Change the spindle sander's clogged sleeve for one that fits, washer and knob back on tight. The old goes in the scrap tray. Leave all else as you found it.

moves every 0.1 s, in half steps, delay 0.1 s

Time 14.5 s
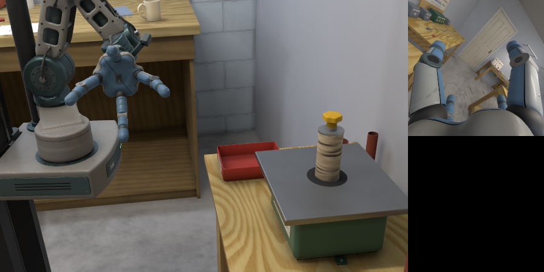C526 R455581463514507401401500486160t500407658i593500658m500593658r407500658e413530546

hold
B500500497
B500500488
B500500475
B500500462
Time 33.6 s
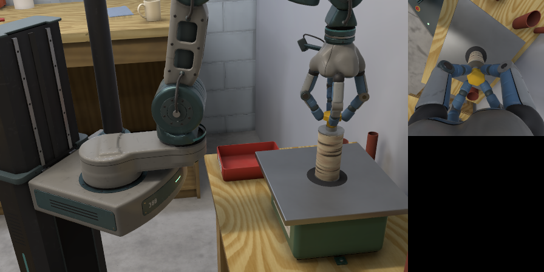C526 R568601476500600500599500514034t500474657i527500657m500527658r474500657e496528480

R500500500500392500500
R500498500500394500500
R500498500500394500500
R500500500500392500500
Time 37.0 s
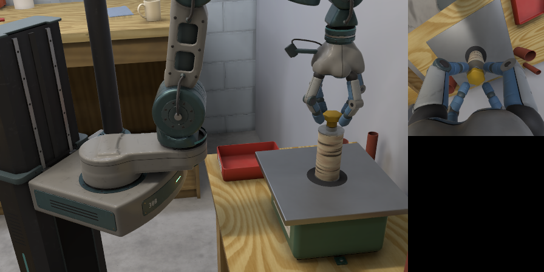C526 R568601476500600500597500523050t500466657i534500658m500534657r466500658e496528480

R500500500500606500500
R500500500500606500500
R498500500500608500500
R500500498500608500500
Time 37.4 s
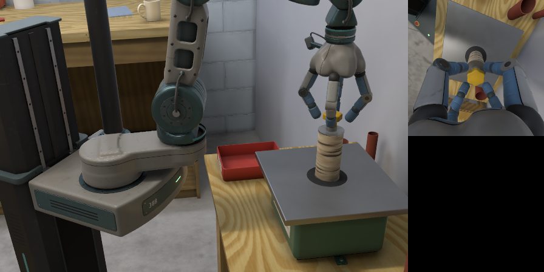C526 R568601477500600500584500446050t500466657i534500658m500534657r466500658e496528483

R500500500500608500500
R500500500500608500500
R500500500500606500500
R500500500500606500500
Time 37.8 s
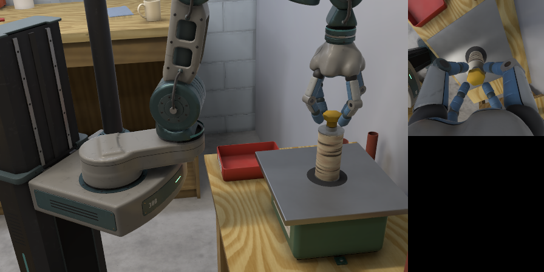C526 R568601476500600500520500402050t500466657i534500658m500534657r466500658e497529486

R500500500500608500500
R500500500500608500500
R500500500500608500500
R500498500500604498500
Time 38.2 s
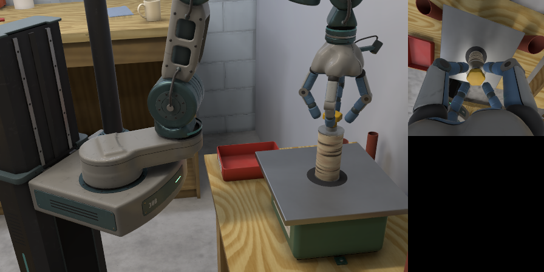C526 R568601476500600500444500417050t500466657i534500658m500534657r466500658e497529489

R500498500500592498500
R500500500500574500500
R500502500500544502500
R500500500
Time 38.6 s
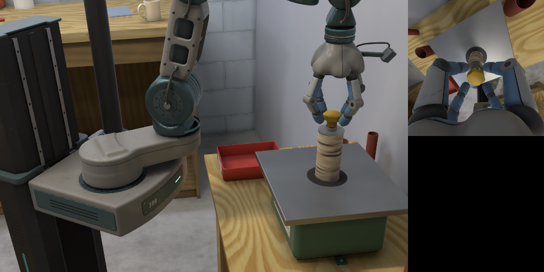C526 R568601477500600501405500468050t500466657i534500658m500534657r466500658e497529490

hold
hold
R500500500500498498500t500504500i495500500m500496500r505500500
R500500500500496500500
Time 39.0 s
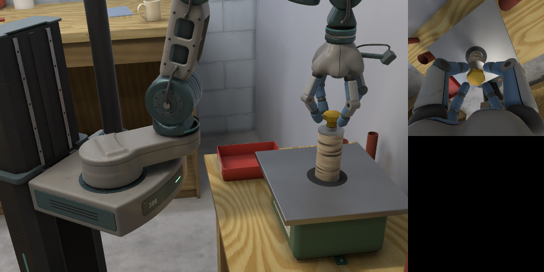C526 R568601477500600500405500468050t500466657i534500658m500534657r466500658e497529490

R500500500500496500500t500504500i495500500m500496500r505500500
R500500498500490500500t500504500i495500500m500496500r505500500
R500500500500464500500t500504500i495500500m500496500r505500500e499500504
R500500500500432500500t500504500i495500500m500496500r501500500
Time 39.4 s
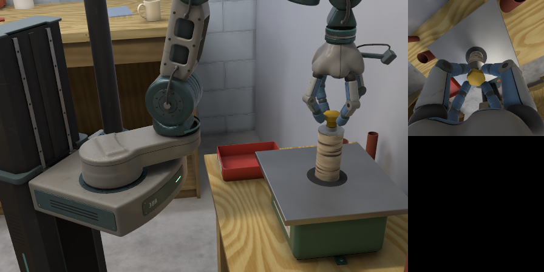C526 R568601476500600500408500461039t500471657i528500658m500529657r471500658e497529491

R500500500500410500500t500501500i498500499m500499500r503500499
R500500500500398500500t500505497i489500495m500491496r511500495
R500500500500392500500t500511495i481500491m500483492r520500491
R500500500500392500500t500515493i476500488m500478489r525500488
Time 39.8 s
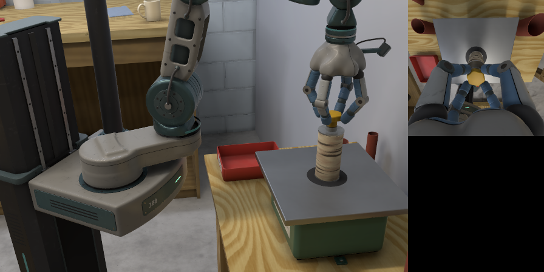C526 R568601477500600500453500412036t500473657i527500658m500528657r472500658e497529489

R500498500500392500500t500514494m500479490
R500498498500392500500t500513494
R500498498500392500500
R500498498500392500500
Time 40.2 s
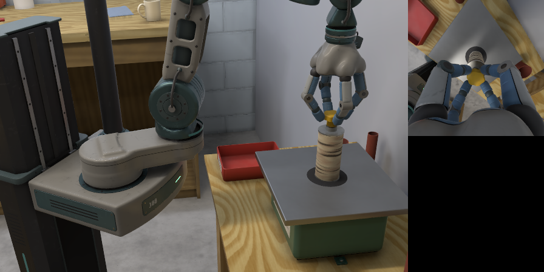C526 R568601477500600500531500405035t500474656i526500657m500527656r473500657e496528486

R500498498500392500500
R500498498502392500500
R500498498502394500500
R500498500500394500500e499500490
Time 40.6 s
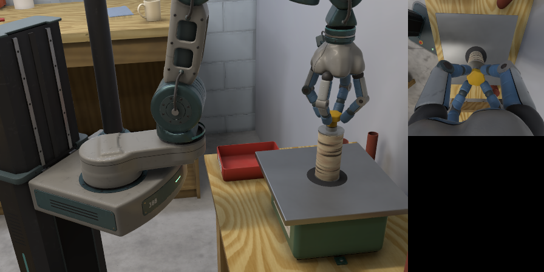C526 R568601477500600500594500465035t500474656i526500657m500527656r473500657e496528482

R500498500500392500500
R500498500500392500500
R500498500500392500500
R502498500500392500500
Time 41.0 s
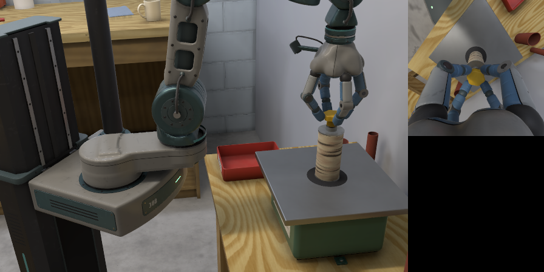C526 R568601477500600500594500533035t500474656i526500657m500527656r473500657e496528478

R502498500500392500500
R500498500500392500500
R500498500500392498500
R500498500500392500500
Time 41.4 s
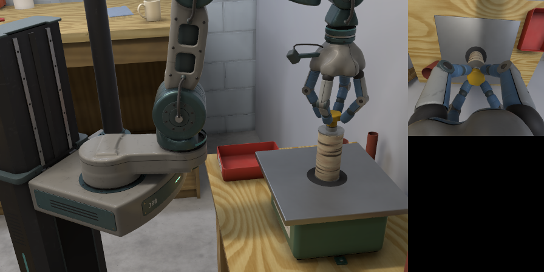C526 R568601476500600500541500591034t500474656i526500657m500527656r473500657e496528474

R500498500500392500500
R500498500500392500500
R500498500500392500500
R500498500500396500500
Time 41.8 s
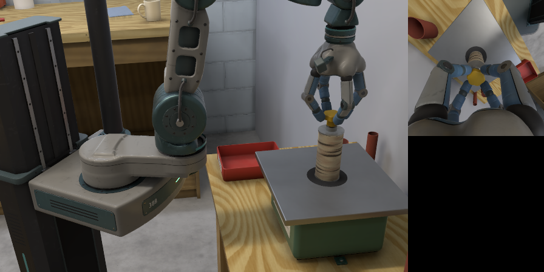C526 R568601476500600500463500593034t500474656i526500657m500527656r473500657e496528470

R500498500500408500500
R500498500500426500500e499500494
R500498500500456500500
hold
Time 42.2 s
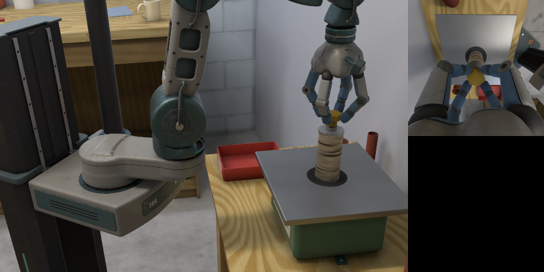C526 R568601476500600500415500553034t500474656i526500657m500527656r473500657e497528468

hold
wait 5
Rt500506498i488500495m500489496r512500495
R500496500500502500500t500501500i501500500m500501500r501500500
R500498500500504500500t500498500i502500500m500502500r498500500
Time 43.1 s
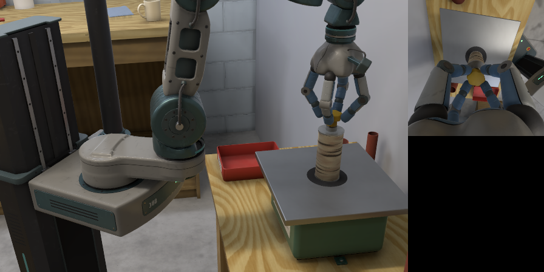C526 R568600476500600500415500553036t500473657i527500657m500528657r472500658e496528468

R500498500500510500500t500496500i504500500m500504500r496500500
R500498500500538500500t500496500i504500500m500504500r496500500
R500500500500568500500t500497500i504500500m500503500r496500500
R498500500500590500500t500498500i503500500r497500500
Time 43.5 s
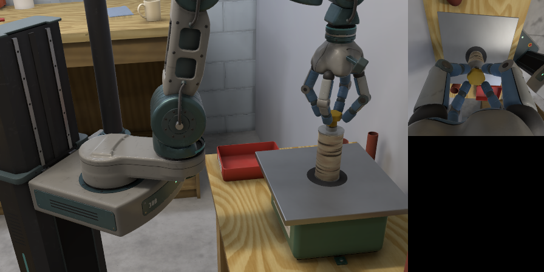C526 R568600476500600500427500568044t500469657i531500658m500532657r469500658e496528469

R498500500500602500500t500498500i502500500m500501500
R500500500500606500500
R500500500500608500500t500498501m500501501
R500500500500608500500
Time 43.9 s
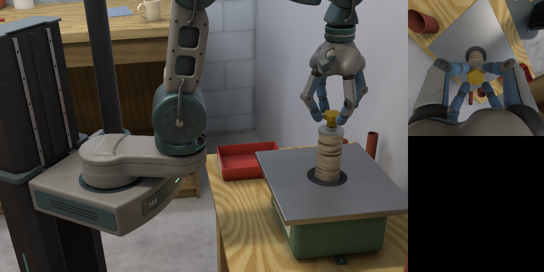C526 R568600476500600500493500600047t500467657i534500658m500533657r466500658e496528472

R500500500500608500500m500501500
R500500500500608500500e502500526
R500500500500606500500
R500500500500606500500
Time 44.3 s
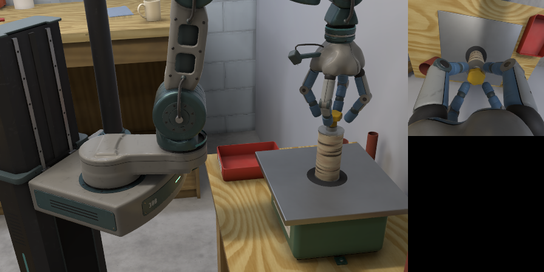C526 R568600477500600500574500567050t500465658i534500658m500534657r466500658e496528477

R500500500502608500500
R500500500502608500500
R500500500500608502500
R500500500500606502500
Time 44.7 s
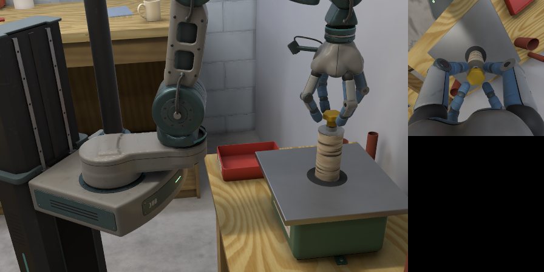C526 R568600477500600500600500503050t500465658i534500658m500534657r466500658e496528481

R500500500500606500500
R500498500500608500500
R500498500500608500500
R500500498500608500500
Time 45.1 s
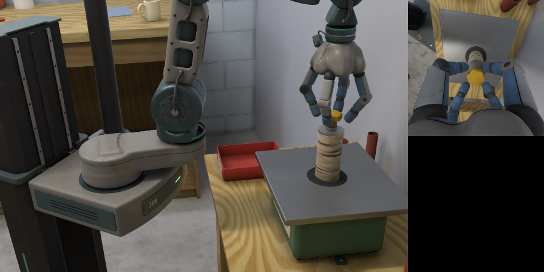C526 R568600477500600500572500430050t500465658i534500658m500534657r466500658e496528484

R500500500500606500500
R500500500500606500500
R500500500500608500500
R500500500500608500500
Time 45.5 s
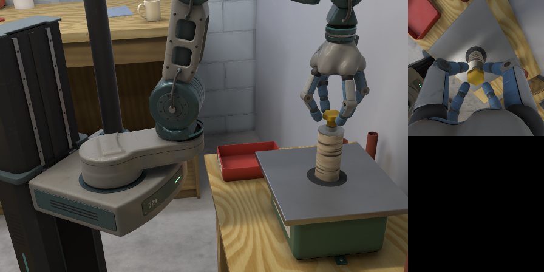C526 R568600476500600500490500400050t500465658i534500658m500534657r466500658e497529487

R500500500500608500500
R500500500500608500500
R500500500500604500500
R498500500500592500500
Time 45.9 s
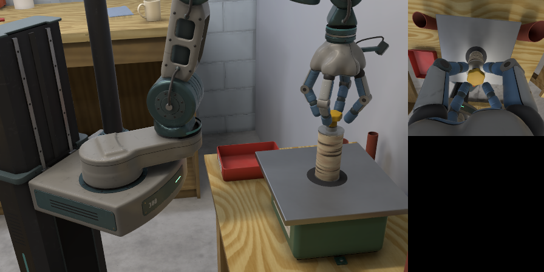C526 R568600477500600501422500437050t500465658i534500658m500534657r466500658e497529490

R500500500500574500500
R500498500498542500500
R500500500498514500500
R500500500500502500500
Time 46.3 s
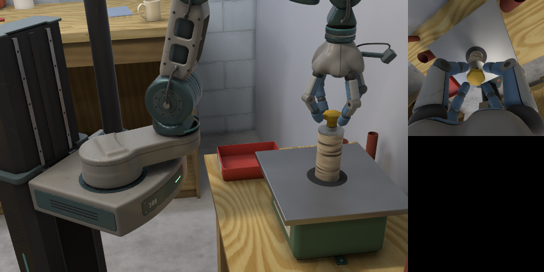C526 R568600477500600500405500468050t500465658i534500658m500534657r466500658e497529491

hold
hold
hold
hold
R500500500500498500500t500506500i495500500m500496500r506500500
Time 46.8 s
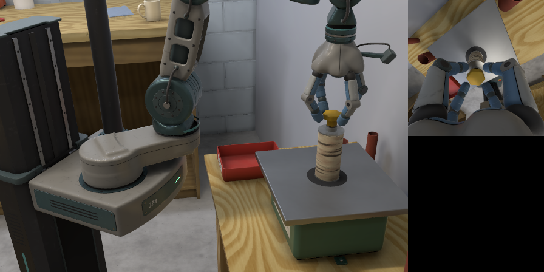C526 R568600476500600500405500468050t500465658i534500658m500534657r466500658e497529491

R500500500500496500500
R500500500500496500500t500506500i495500500m500496501r506500500
R500500500500492500500t500506500i495500500m500496501r506500500
R500500500500464500500t500506500i495500500m500495500r501500500
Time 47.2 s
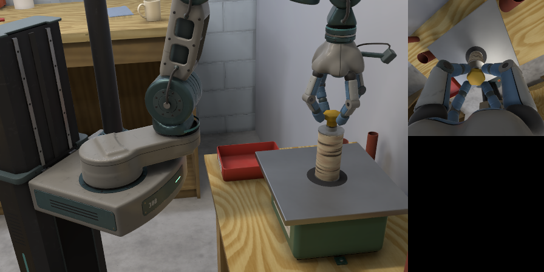C526 R568600477500600500406500465039t500472658i529500658m500530658r472500658e497529491

R500500498500432500500t500501499i499500499m500494499e498500500
R498500498500408500500t500505497i493500497m500493497r508500496
R498500500500398500500t500511495i485500494m500485494r518500493
R500500500500394500500t500517492i477500489m500478489r525500488
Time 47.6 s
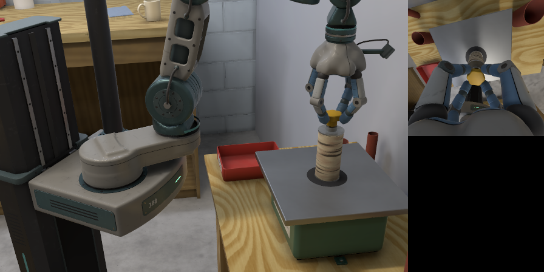C526 R568600477500600500436500423036t500473658i528500658m500528658r472500658e497529490

R500498498500392500500t500517492i477500489m500477489r525500488
R500498498500392500500
R500498498500392500500t500516493
R500498498500392500500
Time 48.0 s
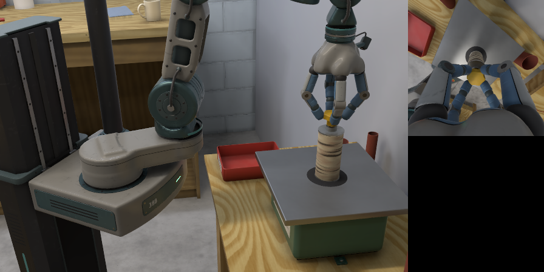C526 R568600477500600500521500402034t500474657i527500657m500527657r473500657e496529487

R500498498502392500500
R500498498502392500500
R500498500500392500500
R500498500500392500500
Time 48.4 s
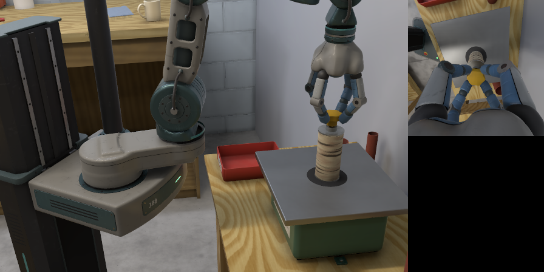C526 R568600477500600500585500447034t500474657i527500657m500527657r473500657e496528483

R502498500500392500500
R502498500500392500500
R502498500500394500500e500500488
R502498500500394500500
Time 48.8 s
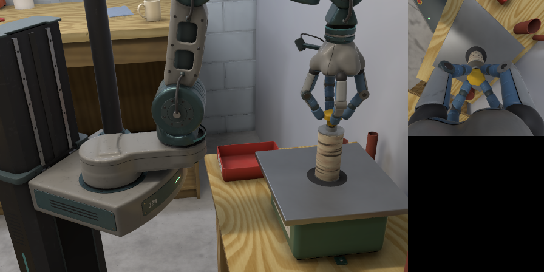C526 R568600476500600500597500524034t500474657i527500657m500527657r473500657e496528479

R500498500500392500500
R500498500500392500500
R500498500500392500500
R500498500500392500500
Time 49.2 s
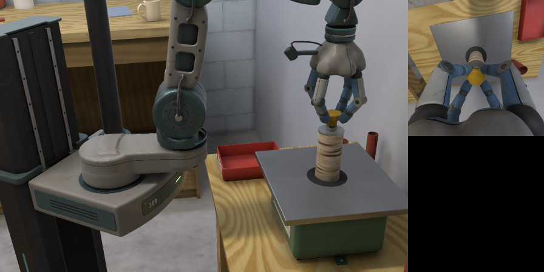C526 R568600476500600500559500581034t500474657i527500657m500527657r473500657e496528475

R500498500500392500500
R500498500500392500500
R500498500500392500500
R500498500500392500500
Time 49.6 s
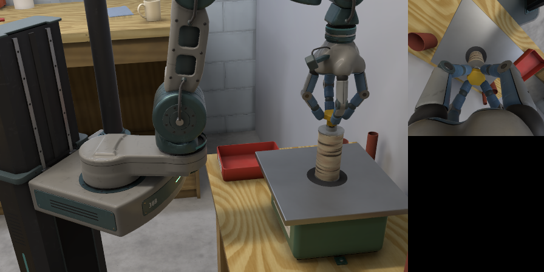C526 R568600476500600500483500598034t500474657i527500657m500527657r473500657e496528471

R500498500500394500500i477499489r524499488
R500498500500408498500e499500492
R500498500502426498500i477499489r524499489
R500498500500456500500i477499489r524499489
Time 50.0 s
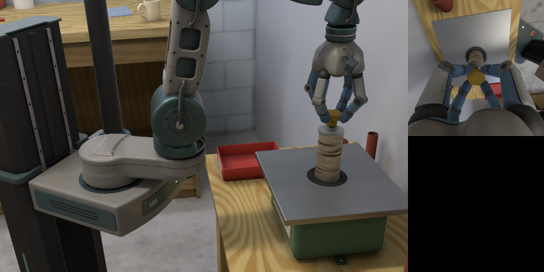C526 R568600476500600500422500563034t500474657i527500657m500527657r473500657e496528468

Ri477499489r524499488
Ri477499489r524499488
Ri477499489m499477489r524499489
Rt500512495i482499492m500483492r519499492
R498498500500502500500t500504499i494500498m500494498r506500498
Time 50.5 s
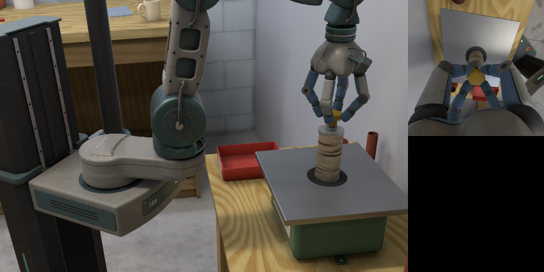C526 R568600476500600500415500552034t500474657i527500657m500527657r473500658e496528468

R498498500500504500500t500499500i501500500m500501500r499500500
R500498500500504500500t500497500i503500500m500503500r497500500
R500500500500510500500t500495500i505500500m500505500r495500500
R500500500500536500500t500493499i507500499m500507499r493500499
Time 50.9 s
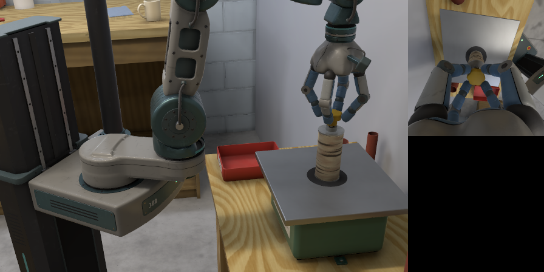C526 R568600476500600500417500556041t500470658i530500658m500530658r470500658e496528468

R500500500500568500500t500495500i505500500m500504500r495500500
R500500500500590500500t500498500i502500500r498500500
R500500500500602500500
R500500500500606500500
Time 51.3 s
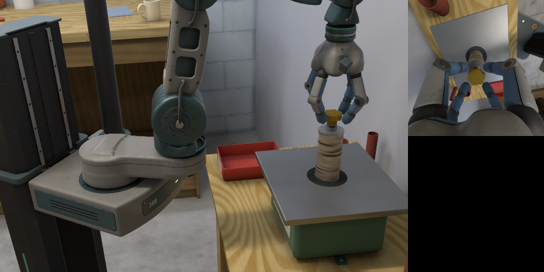C526 R568600476500600500464500593050t500466657i534500657m500535658r466500658e496528471

R500500500500608500500
R500500500500608500500
R498500500500608500500
R498500500500608502500
